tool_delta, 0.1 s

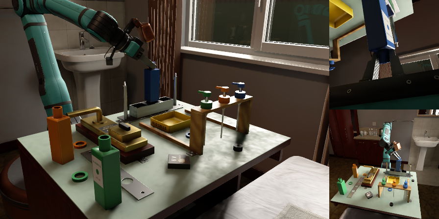R -49 193 1072, 72 63 29, -38 0 92, 22. Camera 386, 0 33 95, 100 -1 0

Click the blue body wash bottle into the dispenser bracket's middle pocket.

R503500502500500500478
